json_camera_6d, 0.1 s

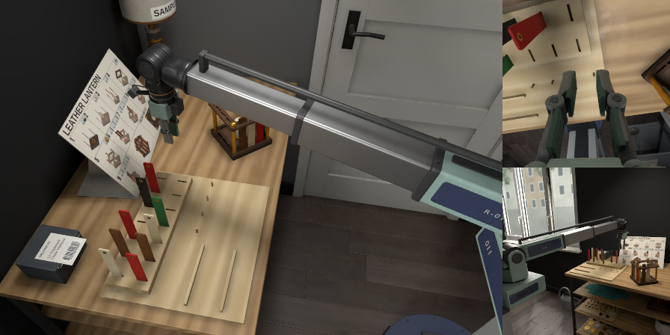R -223 -92 1040, 0 67 74, 35 -69 63, 22. Base. Camera 917, 1 -68 -74
{"arm": {"position": [-0.223, -0.092, 1.040], "rotation": [-0.938, -0.257, 0.231, 0.346, -0.692, 0.634], "gripper": 0.022}, "base": [0.000, 0.000, 0.000]}

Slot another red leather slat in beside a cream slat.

{"arm": {"position": [-0.271, -0.049, 1.015], "rotation": [-0.975, -0.166, 0.145, 0.220, -0.717, 0.661], "gripper": 0.022}, "base": [0.000, 0.000, 0.000]}
